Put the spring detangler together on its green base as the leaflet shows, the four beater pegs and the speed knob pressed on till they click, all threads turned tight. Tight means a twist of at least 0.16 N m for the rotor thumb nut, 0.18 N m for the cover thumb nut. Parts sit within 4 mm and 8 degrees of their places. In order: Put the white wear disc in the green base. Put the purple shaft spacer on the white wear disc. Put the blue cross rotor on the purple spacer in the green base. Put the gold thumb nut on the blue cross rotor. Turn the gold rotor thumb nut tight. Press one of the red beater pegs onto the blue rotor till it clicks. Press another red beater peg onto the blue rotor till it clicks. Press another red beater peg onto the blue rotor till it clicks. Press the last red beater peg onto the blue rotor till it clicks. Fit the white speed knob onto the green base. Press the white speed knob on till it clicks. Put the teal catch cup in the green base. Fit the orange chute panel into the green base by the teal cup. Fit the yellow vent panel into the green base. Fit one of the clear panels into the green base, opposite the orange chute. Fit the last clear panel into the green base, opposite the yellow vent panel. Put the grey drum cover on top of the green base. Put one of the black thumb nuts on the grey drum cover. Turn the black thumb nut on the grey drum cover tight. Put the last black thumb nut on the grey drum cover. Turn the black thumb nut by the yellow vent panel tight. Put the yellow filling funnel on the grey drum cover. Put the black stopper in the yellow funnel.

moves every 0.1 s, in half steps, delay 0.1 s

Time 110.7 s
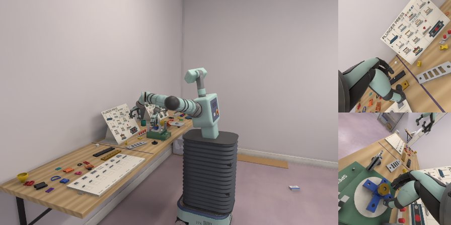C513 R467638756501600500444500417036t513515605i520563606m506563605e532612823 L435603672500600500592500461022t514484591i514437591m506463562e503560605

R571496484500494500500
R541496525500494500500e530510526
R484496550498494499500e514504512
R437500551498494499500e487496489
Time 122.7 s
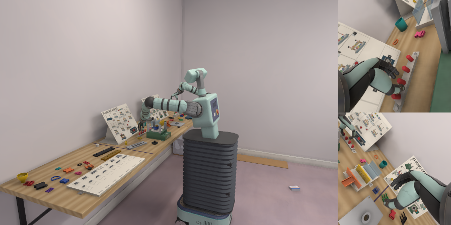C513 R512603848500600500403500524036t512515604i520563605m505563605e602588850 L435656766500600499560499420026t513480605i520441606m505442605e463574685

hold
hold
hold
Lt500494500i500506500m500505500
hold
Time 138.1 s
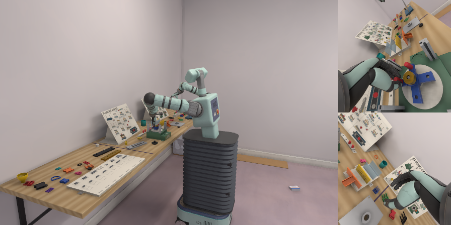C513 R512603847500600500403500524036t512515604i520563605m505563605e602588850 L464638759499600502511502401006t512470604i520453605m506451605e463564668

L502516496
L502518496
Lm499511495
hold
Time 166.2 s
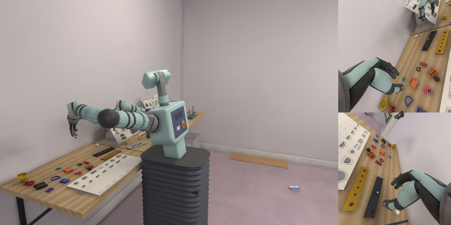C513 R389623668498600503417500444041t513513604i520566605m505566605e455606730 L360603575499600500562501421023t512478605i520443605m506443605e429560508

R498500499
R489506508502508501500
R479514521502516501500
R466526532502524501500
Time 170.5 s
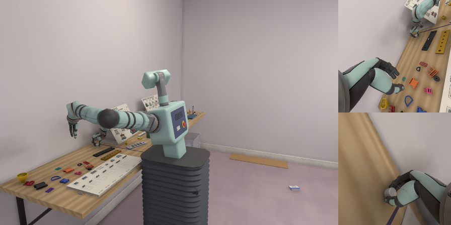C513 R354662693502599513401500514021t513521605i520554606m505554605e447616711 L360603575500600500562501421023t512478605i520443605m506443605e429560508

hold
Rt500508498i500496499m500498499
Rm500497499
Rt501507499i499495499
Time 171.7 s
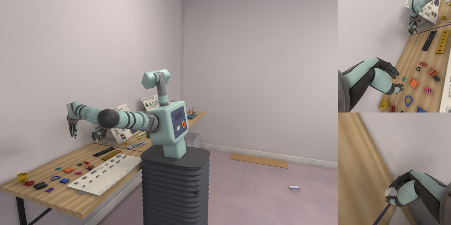C513 R355649693501599512401500513019t513523605i520554606m505555605e446612713 L360603575500600500562501421023t512478605i520443605m506443605e429560508

R538450468498476499500
R549464460498470499500
R554470455501468498500e516498526
R554472453501466498500
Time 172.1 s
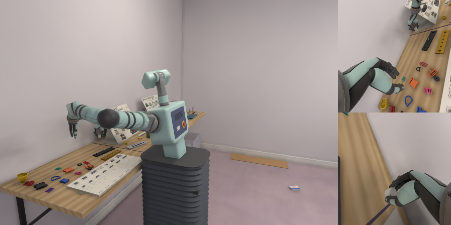C513 R363640685498599512400499494019t513523605i520554606m505555605e449611719 L360603575500600500562501421023t512478605i520443605m506443605e429560508

R555472452498464499500
R555474452498464499500
R557474452499464497500
R557472452499464497500
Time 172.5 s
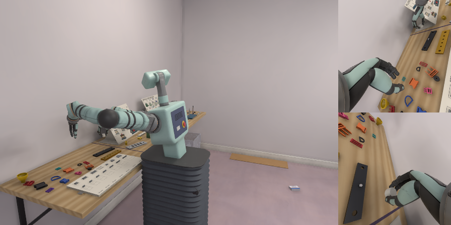C513 R375634675495599512405499468019t513523605i520554606m505555605e452611724 L360603575500600500562501421023t512478605i520443605m506443605e429560508

R554472453498464499500
R554474453498464499500
R555474452499464497500
R555472452499464497500
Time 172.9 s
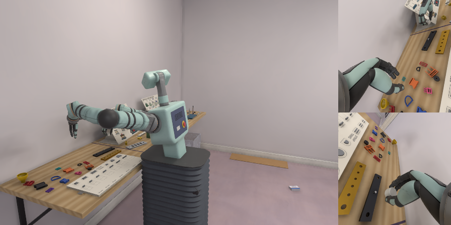C513 R386629664492599511417499444019t513523605i520554606m505555605e454610726 L360603575500600500562500421023t512478605i520443605m506443605e429560508

R554472453499464497500
R551474456498468499500
R546478462498472499500
R535482470499478497500e493500492
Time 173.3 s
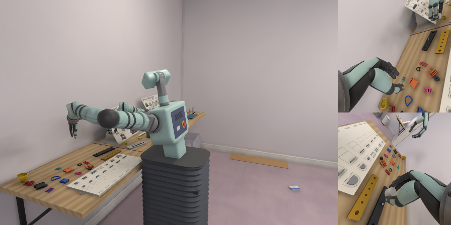C513 R398623653490599508436500423019t513523605i520554606m505555605e452607726 L360603575500600500562500421023t512478605i520443605m506443605e429560508

R525486481499484497500
R515492487498490499500
R509496496
R504496500
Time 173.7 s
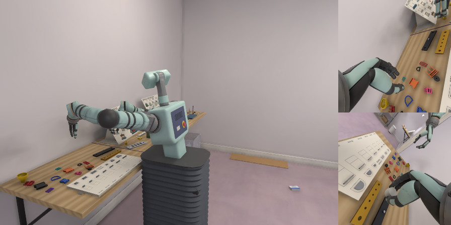C513 R401622650490599507442500419019t513523605i520554606m505555605e451607725 L360603575500600500562500421023t512478605i520443605m506443605e429560508

Rt502507498
hold
B500498500
B499493500
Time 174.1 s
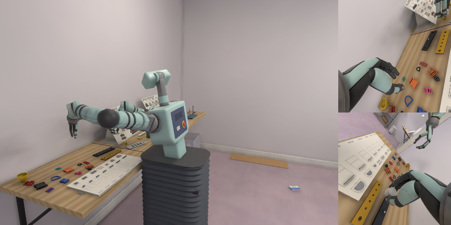C513 R402621650491599507442500419019t513523604i520554606m505555605e451607725 L360603575500600500562501421023t512478605i520443605m506443605e429560508

B497485500
B496476500
B495468501
B494461501
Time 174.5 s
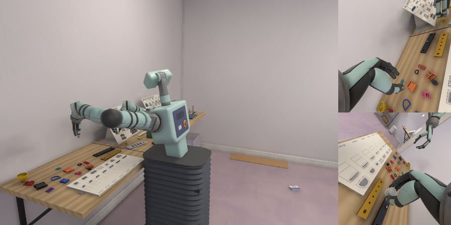C513 R406621656491599507442500419019t514523604i520554606m505555605e455607731 L364603581500600501562501421023t512478605i520443605m506443605e432560514

B493454500
B492448500
B491443501
B490439501
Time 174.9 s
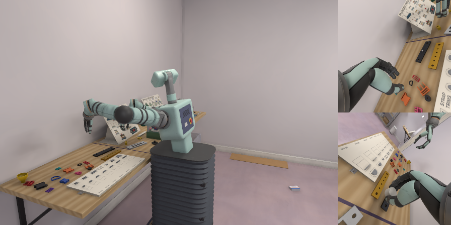C513 R417622674491599507442500418019t514523604i520554606m505555605e465607747 L375603599500600500562500422023t512478605i520443605m506443605e443560530

B490435501
B489433501
B489431501
B489431500
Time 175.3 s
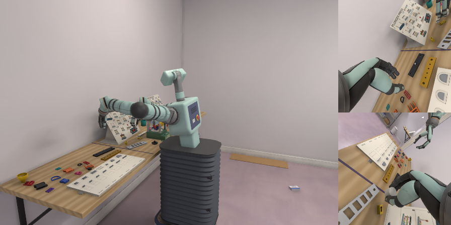C513 R433622699491599507442500418019t514523604i520554606m505555605e480607771 L391603624500600500562500422023t512478605i520443605m506443605e459560554

B489432500
B490433501
B490435501
B490439501
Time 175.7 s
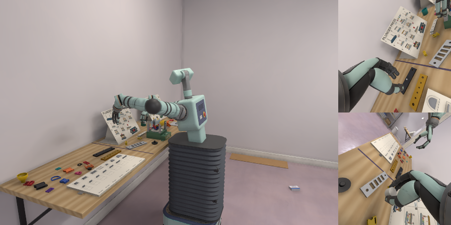C513 R450622727490599507443500418019t514523604i520554606m505555605e500607803 L409603652500600500562500422023t512478605i520443605m506443605e479560586

B491444500
Rt500507498 B492449500
B493455501
B494461501
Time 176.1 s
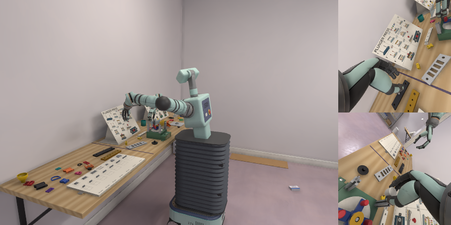C513 R462621745490599506443500418019t513523604i520554606m505555605e509607818 L420603670500600500563500422023t512478605i520443605m506443605e489560601

B495469500
B496477500
B498485500
B499493500
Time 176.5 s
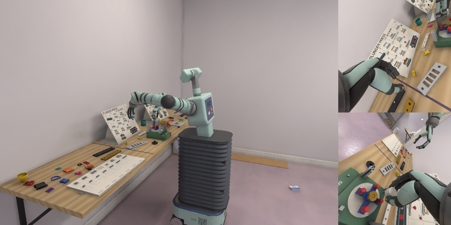C513 R469621756490599506443500418019t513523604i520554606m505555605e517607830 L427603681500600500563500422023t512478605i520443605m506443605e496560613

hold
hold
hold
hold
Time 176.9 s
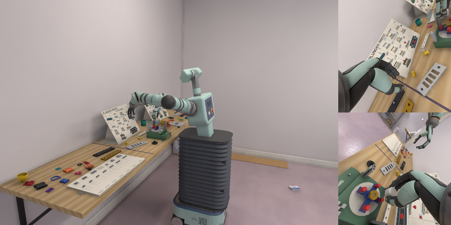C513 R468622756491599507443500418019t513523604i520554606m505555605e518607832 L427603681500600500563501422023t512478605i520443605m506443605e497560615

hold
R507480499500498500500
R513466493500494500500
R525472481500486500500
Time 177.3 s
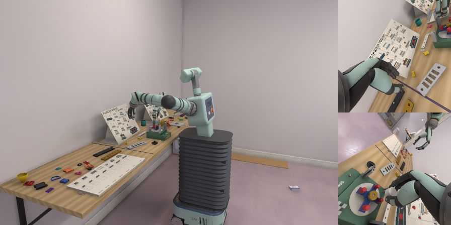C513 R469619756490599507444500417019t513523604i520554606m505555605e517606832 L427603681500600500563500422023t512478605i520443605m506443605e497560615

R537484471500478500500
R546494465500472500500
R554502460500468500500
R557510457500466500500e493524479
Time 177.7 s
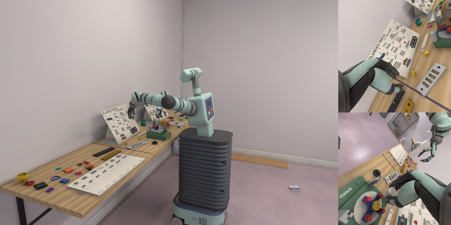C513 R477617749489599505459500409019t513523604i520554606m505555605e515603830 L427603681500600500563500422023t512478605i520443605m506443605e497560615

R557520457498466499500
R547540463498470499500
R538560472500478500500
R523574485500488500500
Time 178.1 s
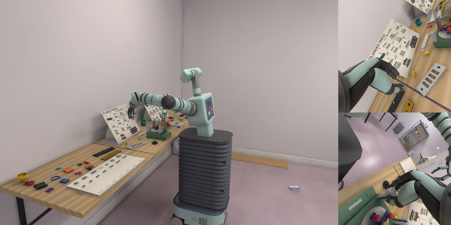C513 R488624740488599502482500402019t513523604i520554606m505555605e515610826 L427603681500600500563501422023t512478605i520443605m506443605e497560615

R512582495e537576489
R504578500500498500500
R502566501
R502548501
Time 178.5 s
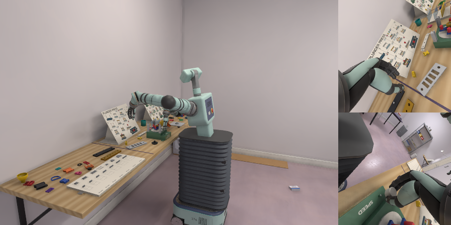C513 R490642738488599502486500401019t513523604i520554606m505555605e521624823 L427603681500600500563500422023t512478605i520443605m506443605e497560615

R504532502
R504514500
hold
R502498501t500506499
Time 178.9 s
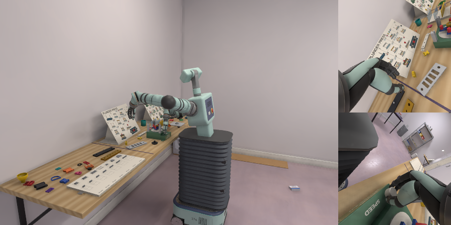C513 R490648738488599502486500401019t513523604i520554606m505555605e525629822 L427603681500600500563501422023t512478605i520443605m506443605e497560615

hold
hold
R502498501
R500500500
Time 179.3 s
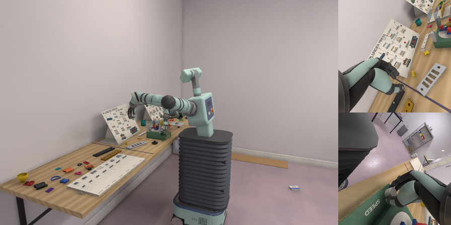C513 R490648738488599502486500401019t512523604i520554606m505555605e525629822 L427603681500600500563500422023t512478605i520443605m506443605e497560615

R500502500
R502502501
R504504502
R504506502
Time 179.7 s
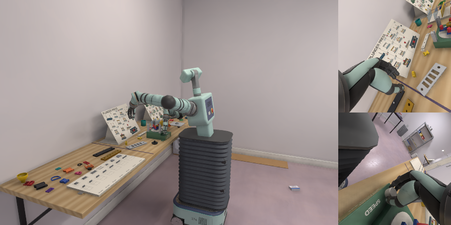C513 R490649738488599502486500401019t512523604i520553606m505555605e526630822 L427603681500600500563500422023t512478605i520443605m506443605e497560615

R502506501
R502508501
R502508501
R501508503
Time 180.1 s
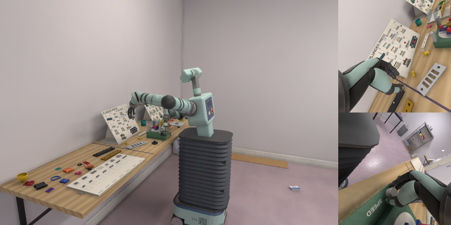C513 R490651738488599502486500401019t512523604i520553606m505555605e526631822 L427603681500600500563501422023t512478605i520443605m506443605e497560615

hold
hold
hold
hold
Rt502513497i499492498m500493498
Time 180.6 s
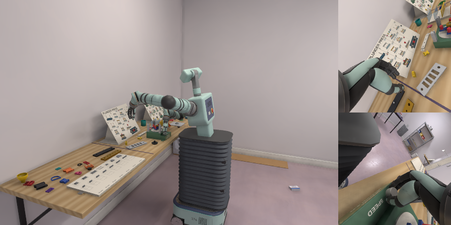C513 R490652738488599502486500401019t512523604i520554606m505556605e527632822 L427603681500600500563501422023t512478605i520443605m506443605e497560615

Rt503522492i498488495m500489495
R504502502t504527489i498485494m499486494
R502506501i497485494
R502508501t503527489i497484494m499485494e510514494
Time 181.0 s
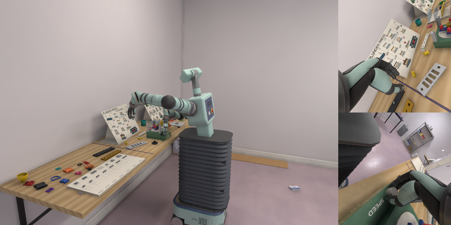C513 R490653738488599502486500401016t513525604i521553605m504555605e527632822 L427603681500600500563501422023t512478605i520443605m506443605e497560615

R502510501e512514495
R502514501m501486494
R501518503500500500500
Rt503528487i498486495
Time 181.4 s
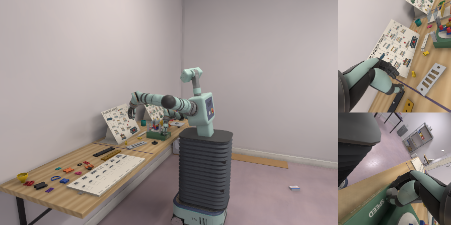C513 R490653738488599501486499401016t513524604i520552605m504554605e528633821 L428603681500600500563501422023t512478605i520443605m506443605e497560615

hold
R501518503
hold
hold
